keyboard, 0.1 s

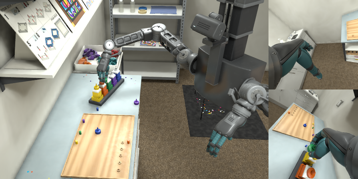R -199 909 1546, -2 100 -1, -37 -1 -93, 26, tips 15 26 124, 24 67 125, 6 67 125, -10 43 56. L 322 725 749, -1 100 0, 81 1 58, 96, tips 15 12 123, 21 -106 124, 4 -106 125, -13 -107 122. Base. Camera 1103, 0 54 84, 100 0 0

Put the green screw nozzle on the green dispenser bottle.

R> w20 q4 x15
